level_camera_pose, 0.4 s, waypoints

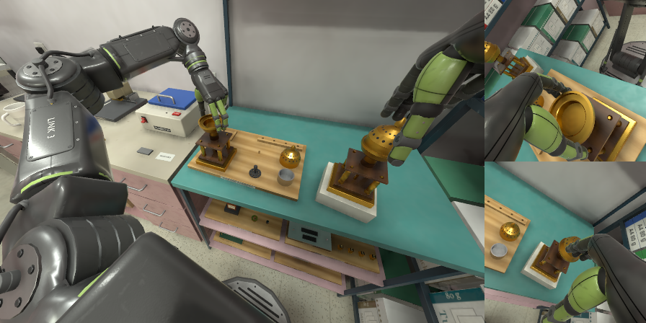R 211 131 185, 0 100 0, 50 0 87, 96, tips 15 -12 123, 21 106 124, 4 106 125, -13 107 122, -28 104 102. L -97 280 451, -1 100 1, -66 -1 75, 88, tips 16 4 125, 24 -99 126, 6 -99 126, -10 -43 56, -22 -41 51. Camera 1327, 0 72 69, 100 0 0
R553533296500600500550500587096t500500500i500500500m500500500r500500500l500500500 L476570363499600501434499575088t500500500i500500500m500500500r500500500l500500500

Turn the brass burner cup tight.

L476570363500600500400500506092t500502500i500499500r500502507l501502505
